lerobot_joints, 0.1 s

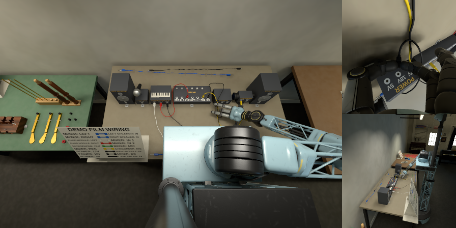R joints 96 94 37 117 117 -7 77, 443 -193 27, 48 50 -72, 0 82 57, 4, tips 0 -15 159, 30 92 177, 0 12 160, -30 92 177. Torso joints 789. Base. Head 0 69. Camera -4 203 1114, 36 0 -93, 0 -100 0
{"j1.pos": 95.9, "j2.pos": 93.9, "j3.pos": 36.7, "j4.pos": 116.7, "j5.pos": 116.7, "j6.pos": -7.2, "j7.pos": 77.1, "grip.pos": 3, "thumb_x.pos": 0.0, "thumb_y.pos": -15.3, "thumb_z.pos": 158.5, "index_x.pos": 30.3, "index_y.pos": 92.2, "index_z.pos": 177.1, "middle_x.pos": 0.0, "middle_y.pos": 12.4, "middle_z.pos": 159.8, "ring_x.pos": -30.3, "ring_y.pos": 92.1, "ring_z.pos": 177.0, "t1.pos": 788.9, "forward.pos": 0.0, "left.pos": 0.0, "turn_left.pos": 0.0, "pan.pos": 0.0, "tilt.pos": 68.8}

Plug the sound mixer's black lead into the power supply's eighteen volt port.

{"j1.pos": 94.6, "j2.pos": 93.4, "j3.pos": 37.0, "j4.pos": 116.3, "j5.pos": 117.3, "j6.pos": -8.0, "j7.pos": 78.0, "grip.pos": 0, "thumb_x.pos": 0.0, "thumb_y.pos": -6.3, "thumb_z.pos": 152.5, "index_x.pos": 30.3, "index_y.pos": 93.0, "index_z.pos": 176.5, "middle_x.pos": 0.0, "middle_y.pos": -1.6, "middle_z.pos": 151.7, "ring_x.pos": -30.3, "ring_y.pos": 92.9, "ring_z.pos": 176.7, "t1.pos": 788.9, "forward.pos": 0.0, "left.pos": 0.0, "turn_left.pos": 0.0, "pan.pos": 0.0, "tilt.pos": 68.6}
